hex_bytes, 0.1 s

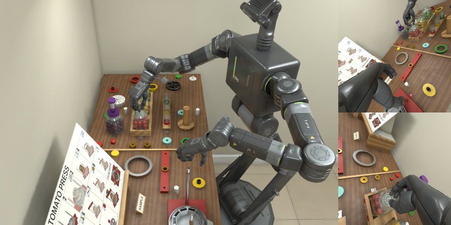R -139 1051 1330, 0 100 0, -76 0 -66, 8, tips 14 35 124, 24 57 126, 7 58 125, -10 41 62, -22 40 56. L 92 984 923, 0 100 1, 91 1 -42, 60, tips 15 -9 124, 24 -85 125, 6 -85 125, -10 -40 66, -21 -39 59. Base. Camera 1191, 0 63 78, 100 0 0

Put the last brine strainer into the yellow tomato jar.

800800800800800800E208008008008008008008008008008008008008008008008008008008008008005F5800800800800800800800800800800800800800800800800800800
